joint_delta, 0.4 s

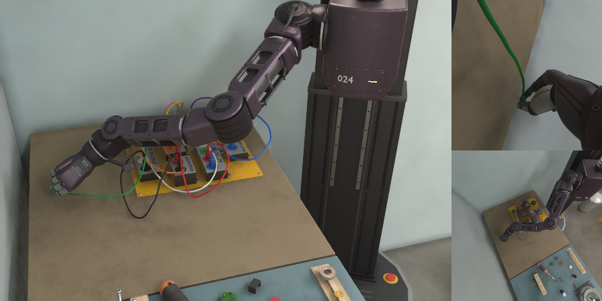R joints 69 13 103 77 -20 -42 -133, 427 -647 39, -14 -74 -66, 99 -14 -5, 1, tips 13 30 105, 13 49 106, 6 38 52, -9 36 47, -18 35 43. Torso joints 642. Base. Camera 1349 -5 829, -81 -21 -55, -24 97 -1

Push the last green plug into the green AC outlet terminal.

R618535486589351316529499t501514495i502486495m500499500r500500500l500500500 B500500500
